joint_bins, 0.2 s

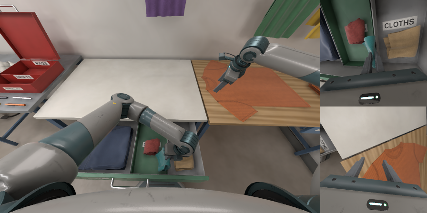R joints 88 60 -85 113 74 -82 -7, 636 -349 362, 34 0 -94, 81 -50 30, 71. L joints 64 -4 -109 113 68 -98 123, 294 -49 101, 0 27 -96, 0 -96 -27, 10. Torso joints 694. Base. Head 0 51. Camera 131 -3 793, 62 0 -78, 0 -100 0

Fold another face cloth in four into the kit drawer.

128 128 128 128 128 128 128 141 126 121 127 118 128 127 127 10 128 128 128 128 128 128
